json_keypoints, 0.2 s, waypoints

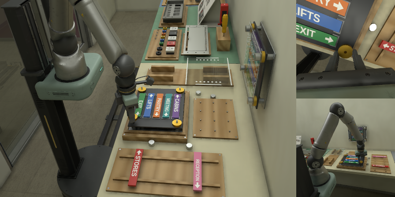R 373 -277 80, 0 0 -100, 43 -90 0, 33. Base. Camera 606 -1113 786, -15 79 -59, 99 14 -7
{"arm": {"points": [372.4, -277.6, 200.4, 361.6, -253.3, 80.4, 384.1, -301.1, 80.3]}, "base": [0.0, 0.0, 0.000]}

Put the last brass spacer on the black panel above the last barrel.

{"arm": {"points": [372.4, -277.6, 195.3, 363.7, -257.8, 75.4, 382.0, -296.6, 75.3]}, "base": [0.0, 0.1, 0.000]}
